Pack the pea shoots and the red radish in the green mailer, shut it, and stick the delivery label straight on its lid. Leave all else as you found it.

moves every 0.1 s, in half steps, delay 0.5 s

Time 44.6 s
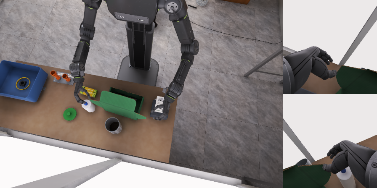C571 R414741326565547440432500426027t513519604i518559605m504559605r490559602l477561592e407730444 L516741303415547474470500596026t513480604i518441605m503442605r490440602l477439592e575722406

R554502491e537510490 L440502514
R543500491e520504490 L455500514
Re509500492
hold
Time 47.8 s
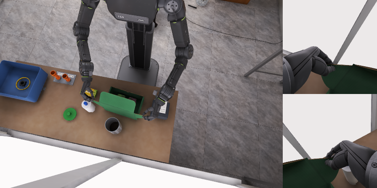C571 R422742326556547431422500437000t512533604i519542604m501545605r490550601l477541592e396725444 L501742301414547478475500597000t513468604i516458604m503456605r490452602l477458592e565725402

R538500530501556499500e601526495 L487500545501444501500e380518577
R544500528500548500500e567514485 L479500546501452501500e401510566
R549498521e533504480 L475500544e437504549
R552498515e516502482 L467498541e472502534
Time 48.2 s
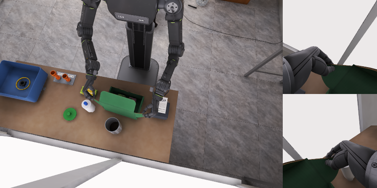C571 R424742330540547421411499455000t512533603i519542604m501545606r490551601l477541592e410732448 L502742305422547459454501589000t512468604i516458604m503455605r490452602l477458592e549734415

R552498509499506499500m500490494r500498499e516502485 L463498537e495502521
R552500504e523502487 L459498532500498500500e504502510
R551500500t502524488i497485492m499493496e529502487 L458500528e508500503
R548502499e529502490 L462502527e510500502
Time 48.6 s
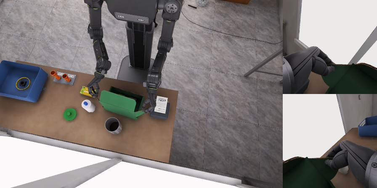C571 R428743334516547414402500481000t513533603i519542605m504545606r490550602l477541592e422735447 L500742311436547439431500573000t512467604i516458604m503456605r490452602l477458592e534736426

R542504505 L468506527e513500505
R539514519i498486493m500494497 L479516536i501515493m501505498e523502514
R537530537 L491530552t500476488i501514493m501506497e546502523
R533542551 L502544558e562500530
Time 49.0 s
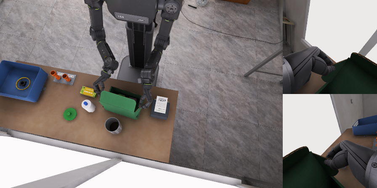C571 R435743335512547413401500486000t515532604i519542605m506542604r490548601l477541592e425735445 L496742316439547436428500569000t514468604i516457604m503458604r490456601l477458592e534736429

R527550554t500524488 L507552558e568498527
R520552549 L510554550t498477489e566496521
R514556545 L512556543e563494516
R508558539t499523489m501491495 L512558537e560494510
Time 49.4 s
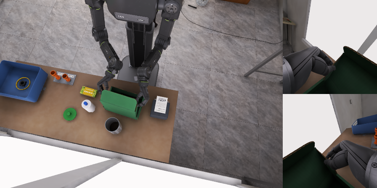C571 R441743337511547412401500487000t515532604i518546605m503543605r490548601l477541592e428736446 L492743320440547435427501568000t516468604i515455605m503456605r490456601l477458592e537737431

R504560534i498480491 L513558532e549492507
R503558527 L512556525e535494509
R500554521i498482492 L509552519t499478490i499520491e519496509
R501542516 L506542513
